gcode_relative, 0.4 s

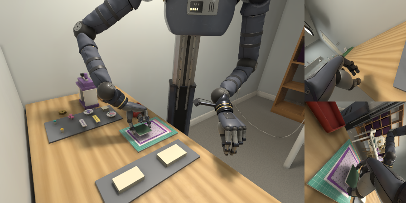R 287 -236 45, 39 31 -87, -60 80 2, 40, tips 15 9 124, 15 85 125, 6 43 68, -10 41 61, -22 40 55. L 444 72 74, 48 1 -88, -88 4 -48, 13, tips 15 -33 125, 24 -60 126, 6 -60 125, -10 -41 66, -21 -39 60. Base. Camera 883 -200 477, -89 1 -45, 0 100 2

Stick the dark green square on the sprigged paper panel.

T1 G91 G1 X-1.8 Y0.9 Z-15.8 A0.0 B-0.1 C1.1 S25.2
T2 G91 G1 X0.0 Y0.0 Z0.0 A0.0 B0.0 C0.0 S12.9
